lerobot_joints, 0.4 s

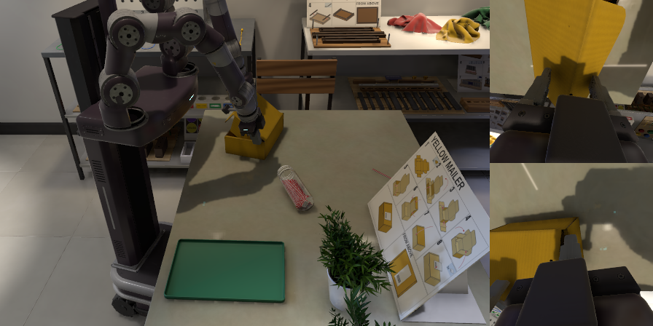R joints -37 18 64 73 50 14 -7, 371 99 834, 11 32 -94, -3 -95 -32, 0. L joints 4 -18 63 121 -56 8 -41, 286 231 900, 17 12 -98, -98 5 -17, 71. Torso joints 708. Base. Camera 757 -1139 1628, -27 78 -57, 95 31 -3
{"right_j1.pos": -37.1, "right_j2.pos": 17.6, "right_j3.pos": 63.9, "right_j4.pos": 72.6, "right_j5.pos": 49.5, "right_j6.pos": 14.1, "right_j7.pos": -7.4, "right_grip.pos": 0, "left_j1.pos": 4.5, "left_j2.pos": -18.3, "left_j3.pos": 63.0, "left_j4.pos": 120.5, "left_j5.pos": -55.9, "left_j6.pos": 7.5, "left_j7.pos": -41.4, "left_grip.pos": 75, "t1.pos": 708.3, "forward.pos": 0.0, "left.pos": 0.0, "turn_left.pos": 0.0}

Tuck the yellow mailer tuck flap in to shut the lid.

{"right_j1.pos": -37.4, "right_j2.pos": 18.8, "right_j3.pos": 63.7, "right_j4.pos": 72.3, "right_j5.pos": 49.3, "right_j6.pos": 13.5, "right_j7.pos": -7.0, "right_grip.pos": 0, "left_j1.pos": 4.1, "left_j2.pos": -15.0, "left_j3.pos": 70.0, "left_j4.pos": 111.7, "left_j5.pos": -68.7, "left_j6.pos": 6.7, "left_j7.pos": -28.1, "left_grip.pos": 75, "t1.pos": 707.4, "forward.pos": 0.0, "left.pos": 0.0, "turn_left.pos": 0.0}
